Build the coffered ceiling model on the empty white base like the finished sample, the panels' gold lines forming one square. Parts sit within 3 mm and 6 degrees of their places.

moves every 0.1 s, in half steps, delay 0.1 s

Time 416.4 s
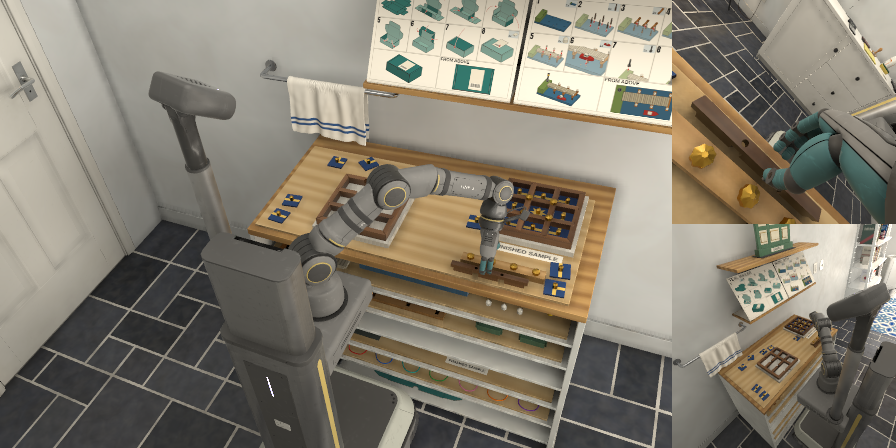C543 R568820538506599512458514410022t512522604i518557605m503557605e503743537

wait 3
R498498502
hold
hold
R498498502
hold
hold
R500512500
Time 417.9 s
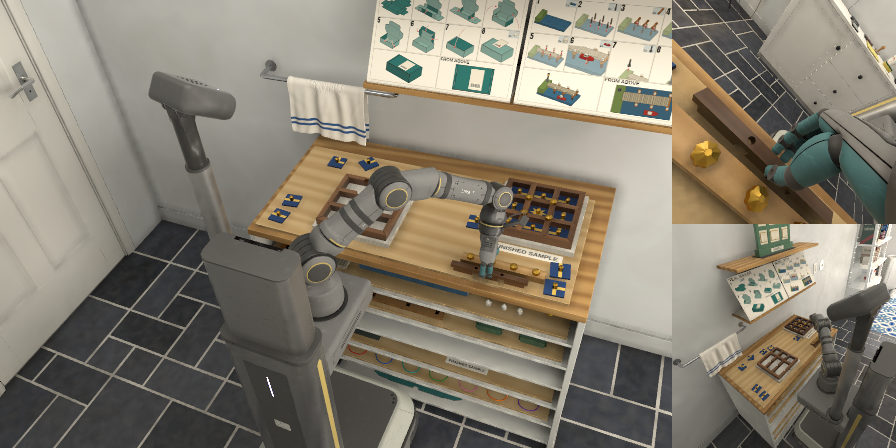C543 R567825537506599512458514410014t513526604i518552606m503552606e504744537

Ri499498499m500499499
hold
R500502502
hold
hold
R498480502
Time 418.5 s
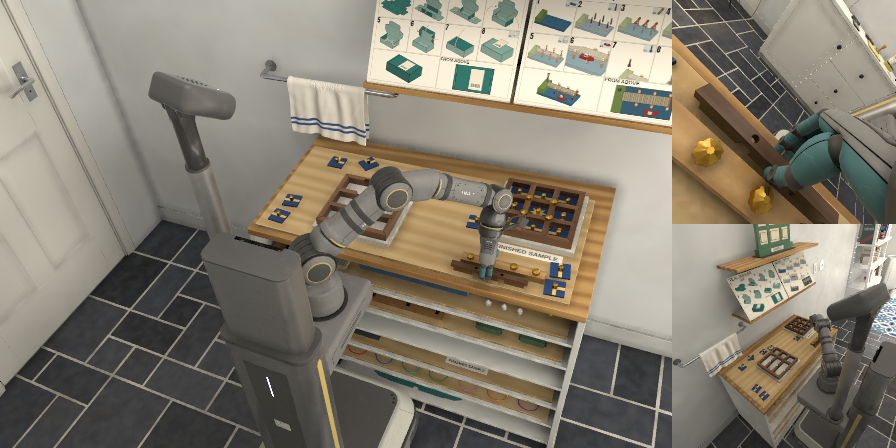C543 R567827538506599513458514411014t512524605i517551605m503551605e504745537

R495460505
R481432517
R466420530500498500500e462452496
R458430538500486500500e456448498
R452452542500472500500
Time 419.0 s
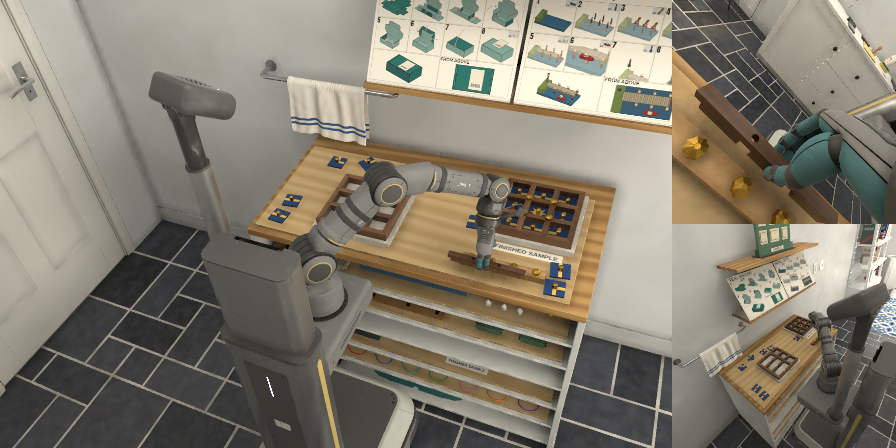C543 R564817540506599513458514410014t512525605i517551605m503551605e501740537

R440474553498460500500
R427488566500454500500
R412494580498450500500
R405496585500450500500
R401496588500450500500
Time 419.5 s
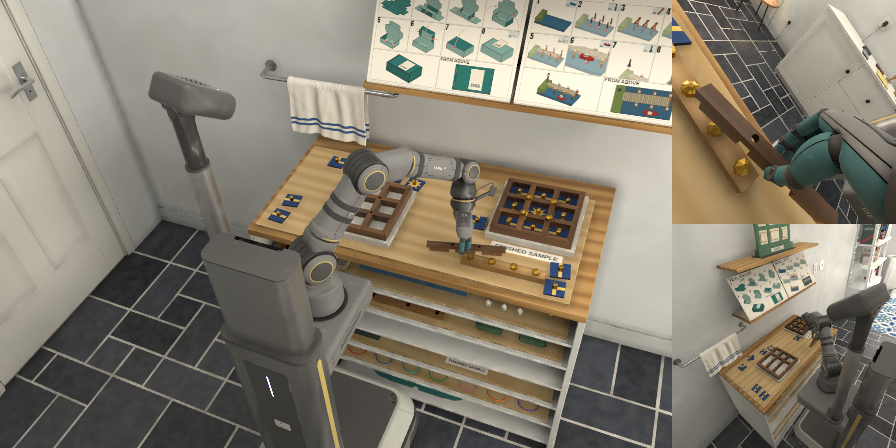C543 R551813552503599513484514402014t512525605i517551605m503551605e490730538

R399498589500450500500
R399498589500450500500
R398498591500450500500
R400496591500450500500
R400496591498450500500
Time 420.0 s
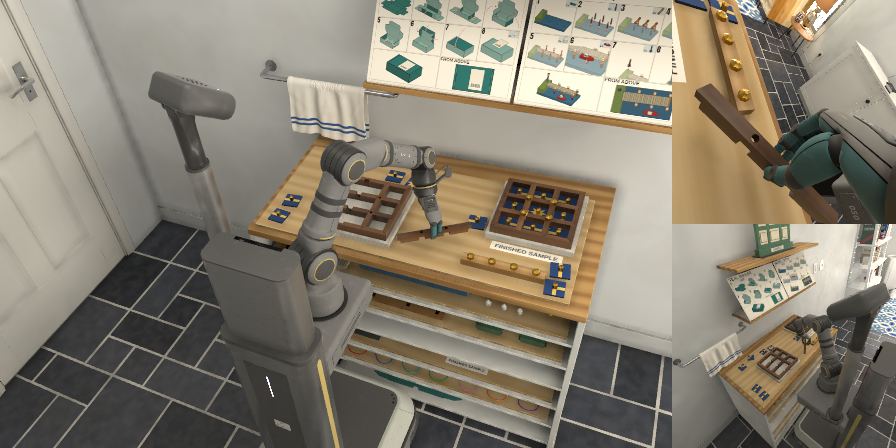C543 R532812570499599514517514402014t512525605i517551605m503551605e478724540

R399496589498450500500e467490508
R400498591498450500500e473494508
R400498591500450500500
R400496591500450502500
R400496591500450502500
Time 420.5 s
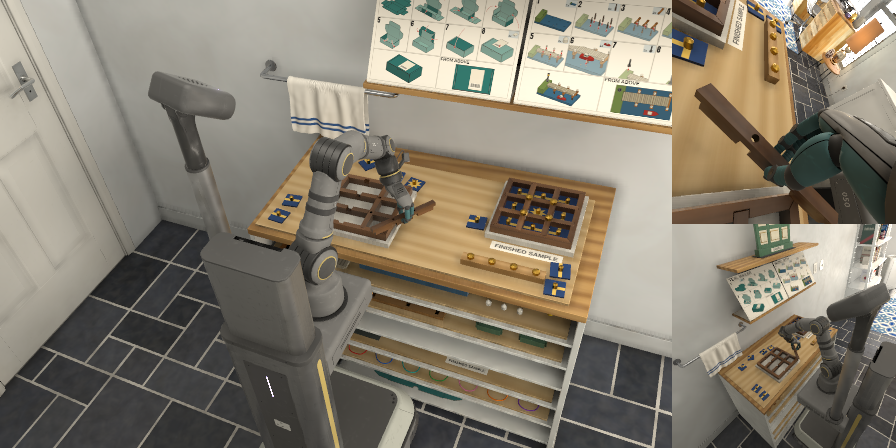C543 R512812587495599511549512414014t512525605i517551605m503551605e471722542

R399496589500450502500
R399498589500450500500
R401498588500450500500
R407498585500448500500
R415498577500450500500
